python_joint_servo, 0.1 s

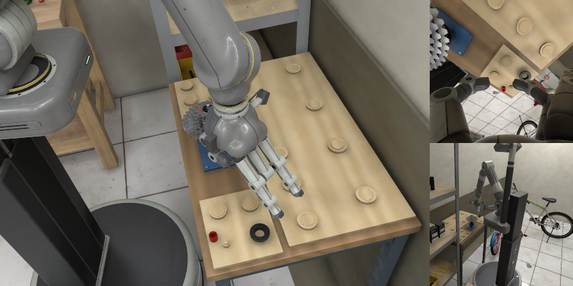R joints 6 31 -15 121 6 35 2, 484 -148 922, -1 0 -100, 72 -69 -1, 43, tips 0 -34 157, 30 123 159, 0 32 160, -30 123 159. Torso joints 822. Base. Camera 507 -669 1567, -8 68 -73, 99 0 -11
arm.servo_j([0.102, 0.536, -0.267, 2.117, 0.112, 0.611, 0.038])
arm.gripper.move(0.043)
arm.move_thumb(0.000, -0.034, 0.157)
arm.move_index(0.030, 0.123, 0.159)
arm.move_middle(0.000, 0.032, 0.160)
arm.move_ring(-0.030, 0.123, 0.159)
torso.move(0.822)
base.move(0.000, 0.000, 0.000)

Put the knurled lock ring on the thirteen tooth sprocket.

arm.servo_j([0.198, 0.640, -0.247, 2.012, 0.139, 0.603, -0.020])
arm.gripper.move(0.045)
arm.move_thumb(0.000, -0.035, 0.157)
arm.move_index(0.030, 0.124, 0.158)
arm.move_middle(0.000, 0.033, 0.160)
arm.move_ring(-0.030, 0.124, 0.158)
